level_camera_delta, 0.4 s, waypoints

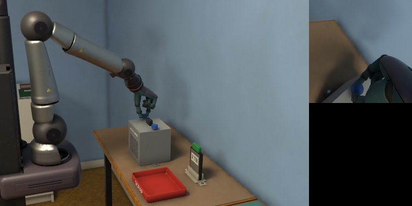R -38 488 1445, -1 100 0, 70 1 71, 9, tips 15 31 124, 15 66 125, 7 45 62, -10 43 56, -22 42 51. Camera 1493, 0 29 96, 100 -1 0

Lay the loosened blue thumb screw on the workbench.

R501499501501424499491t500510497i502487497m500500500r500500500l501499501
